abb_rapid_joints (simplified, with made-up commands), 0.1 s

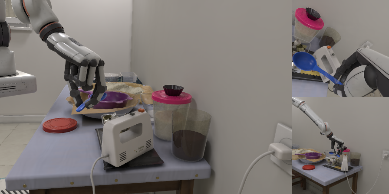R joints 95 17 114 50 28 -94, 97 -593 197, -4 -7 -100, 54 -84 4, 10, tips 21 49 176, 34 80 178, 9 81 178, -14 60 80, -31 59 73. Torso joints 521. Camera -296 -1159 395, 73 63 -26, 66 -75 5
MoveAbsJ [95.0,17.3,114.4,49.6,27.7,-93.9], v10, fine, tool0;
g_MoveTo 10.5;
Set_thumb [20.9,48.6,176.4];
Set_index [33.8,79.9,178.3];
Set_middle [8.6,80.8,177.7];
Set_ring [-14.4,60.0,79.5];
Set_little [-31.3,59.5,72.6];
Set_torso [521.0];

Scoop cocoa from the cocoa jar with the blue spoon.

MoveAbsJ [91.7,21.5,104.8,40.2,27.1,-84.1], v400, fine, tool0;
g_MoveTo 0.0;
Set_thumb [23.2,63.3,172.2];
Set_index [32.7,73.0,175.9];
Set_middle [8.2,73.9,174.8];
Set_ring [-14.7,60.5,79.0];
Set_little [-30.8,59.4,72.7];
